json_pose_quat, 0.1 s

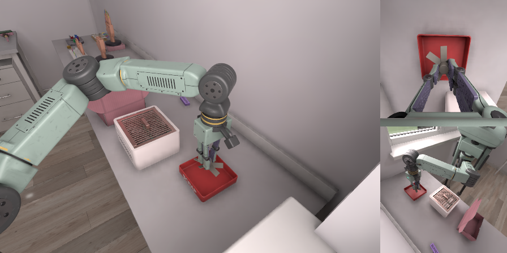R 706 -194 84, -1 0 -100, -99 17 1, 20. Camera 391 -431 534, 54 54 -64, 72 -69 2
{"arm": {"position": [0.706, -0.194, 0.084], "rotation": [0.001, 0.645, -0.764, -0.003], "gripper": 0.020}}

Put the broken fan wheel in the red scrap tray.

{"arm": {"position": [0.705, -0.194, 0.065], "gripper": 0.000}}
